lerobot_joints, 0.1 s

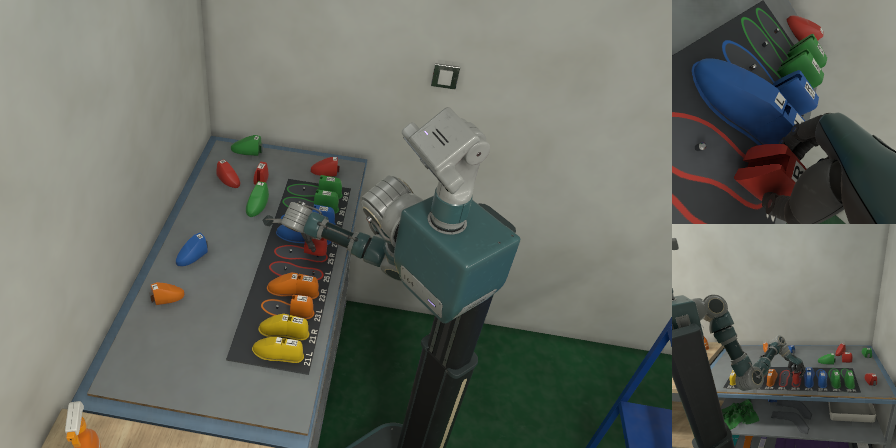R joints -25 6 64 105 -15 -101 67, -19 -540 75, -19 19 -96, -73 -68 1, 34, tips 16 22 124, 24 71 125, 6 69 126, -10 43 56, -22 42 51. Torso joints 903. Base. Camera 861 627 1519, -46 -57 -68, -81 58 7
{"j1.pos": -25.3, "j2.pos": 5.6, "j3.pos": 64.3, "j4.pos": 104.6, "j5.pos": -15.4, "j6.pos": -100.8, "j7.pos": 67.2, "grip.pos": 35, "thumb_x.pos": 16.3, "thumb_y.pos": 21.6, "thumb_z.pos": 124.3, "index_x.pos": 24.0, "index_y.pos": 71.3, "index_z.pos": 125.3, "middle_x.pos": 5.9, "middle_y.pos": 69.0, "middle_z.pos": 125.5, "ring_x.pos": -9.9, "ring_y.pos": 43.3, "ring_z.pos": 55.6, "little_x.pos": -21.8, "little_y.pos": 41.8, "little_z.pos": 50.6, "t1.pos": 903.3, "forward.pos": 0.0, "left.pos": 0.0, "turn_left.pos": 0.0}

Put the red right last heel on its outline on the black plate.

{"j1.pos": -25.5, "j2.pos": 5.7, "j3.pos": 63.7, "j4.pos": 104.2, "j5.pos": -15.2, "j6.pos": -100.7, "j7.pos": 66.3, "grip.pos": 19, "thumb_x.pos": 19.6, "thumb_y.pos": 56.6, "thumb_z.pos": 111.3, "index_x.pos": 20.8, "index_y.pos": 51.1, "index_z.pos": 119.4, "middle_x.pos": 6.1, "middle_y.pos": 52.3, "middle_z.pos": 119.2, "ring_x.pos": -10.2, "ring_y.pos": 42.8, "ring_z.pos": 55.6, "little_x.pos": -21.3, "little_y.pos": 41.4, "little_z.pos": 51.4, "t1.pos": 903.3, "forward.pos": -0.1, "left.pos": -0.1, "turn_left.pos": 0.0}
